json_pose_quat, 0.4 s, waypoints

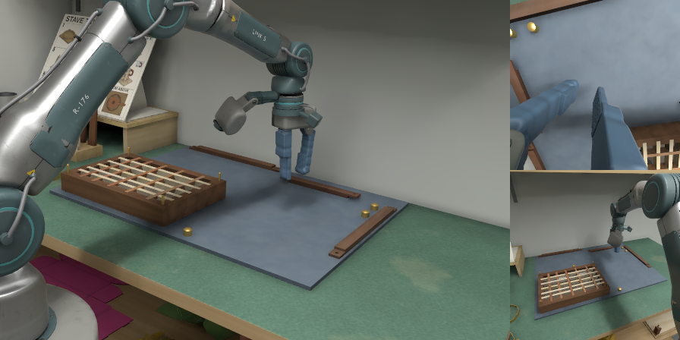R 662 -130 109, 1 -7 -100, -89 46 -4, 28. Base. Camera -371 -696 506, 80 51 -32, 55 -83 6
{"arm": {"position": [0.662, -0.130, 0.109], "rotation": [0.013, 0.518, -0.854, 0.032], "gripper": 0.028}, "base": [0.000, 0.000, 0.000]}

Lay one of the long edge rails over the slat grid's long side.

{"arm": {"position": [0.674, -0.221, 0.109], "rotation": [-0.009, 0.262, -0.965, -0.012]}}
